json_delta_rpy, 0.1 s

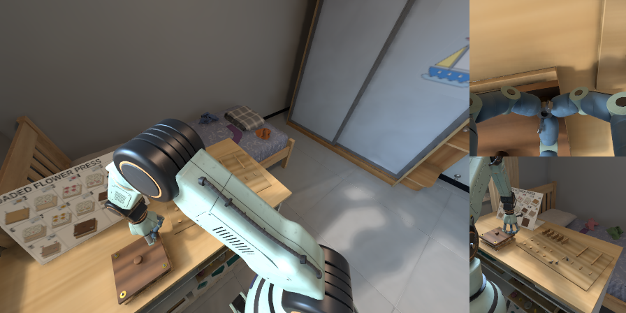R 440 270 61, -1 0 -100, -67 -74 0, 11, tips 0 -16 132, 11 5 131, -10 7 131. Base. Camera 36 160 751, 57 -43 -70, -60 -80 0

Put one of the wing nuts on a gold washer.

{"arm": {"position": {"x": 0.3, "y": 0.5, "z": 3.1}, "rotation": {"roll": 0.0, "pitch": 0.0, "yaw": 5.7}, "grip": 0.09}}
